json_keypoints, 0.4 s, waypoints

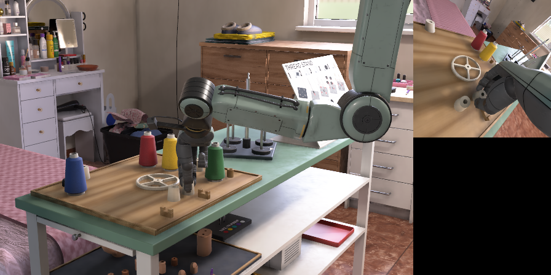R 490 92 38, 0 0 -100, 60 -80 1, 18, tips 20 37 148, 31 73 150, 8 75 150, -13 48 73. Base. Camera -245 1083 464, 55 -80 -25, -82 -57 1
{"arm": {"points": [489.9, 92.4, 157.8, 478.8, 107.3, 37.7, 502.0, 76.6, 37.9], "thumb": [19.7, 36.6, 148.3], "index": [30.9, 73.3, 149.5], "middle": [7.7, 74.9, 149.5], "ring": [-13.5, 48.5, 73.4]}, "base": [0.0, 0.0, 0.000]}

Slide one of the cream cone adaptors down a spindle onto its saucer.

{"arm": {"points": [495.8, 85.5, 192.2, 489.2, 94.7, 72.1, 503.7, 75.7, 72.3], "thumb": [20.6, 44.1, 146.5], "index": [30.2, 69.3, 148.2], "middle": [8.3, 71.4, 148.1], "ring": [-13.5, 50.3, 68.3]}}
